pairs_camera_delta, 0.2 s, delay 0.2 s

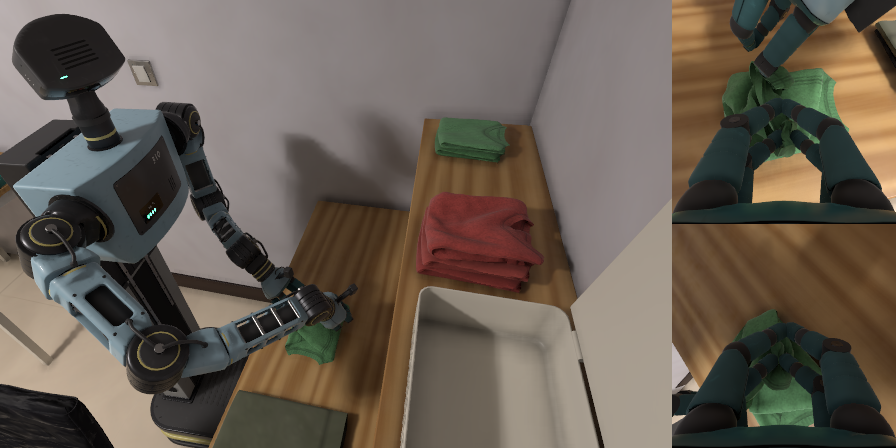R 9 238 1003, 28 29 91, 56 72 -41, 0, tips 19 -2 131, 19 7 132, -19 2 130, -19 -14 130. L -89 226 1016, 67 71 23, -44 62 -65, 0, tips 18 3 132, 19 -6 134, -19 -4 130, -19 13 130. Base. Camera 921, -5 -74 -67

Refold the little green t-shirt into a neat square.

R: position x=+0 y=+13 z=+1 rotation rx=+0.5 ry=-0.7 rz=+0.2 thumb thumb_x=+0 thumb_y=+27 thumb_z=-18 index index_x=+0 index_y=-40 index_z=-32 middle middle_x=+0 middle_y=-35 middle_z=-29 ring ring_x=+0 ring_y=+36 ring_z=-24 | L: position x=-1 y=+13 z=+2 rotation rx=+0.2 ry=+0.8 rz=+0.8 thumb thumb_x=+0 thumb_y=-28 thumb_z=-20 index index_x=+0 index_y=+43 index_z=-35 middle middle_x=+0 middle_y=+35 middle_z=-28 ring ring_x=+0 ring_y=-35 ring_z=-23 | base forward=+0 left=+0 turn_left=+0.0
